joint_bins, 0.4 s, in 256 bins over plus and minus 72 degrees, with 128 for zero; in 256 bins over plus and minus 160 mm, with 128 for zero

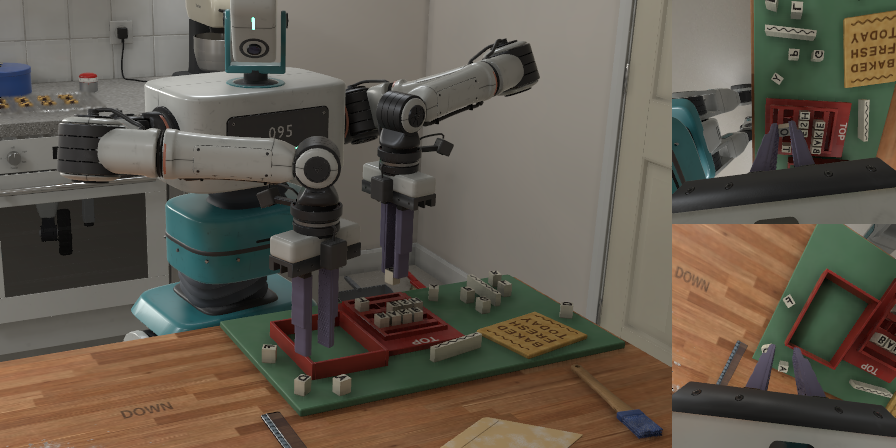R joints 107 35 -102 91 -76 87 -134, 495 -168 75, 0 1 -100, -15 99 1, 33. L joints 116 30 -102 117 -70 82 -6, 358 89 90, 0 1 -100, 100 2 0, 20. Torso joints 365. Base. Camera 1555 -922 677, -76 57 -31, 59 81 2

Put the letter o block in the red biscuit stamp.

125 133 128 123 125 128 92 65 124 116 130 121 126 127 115 37 129 128 128 128
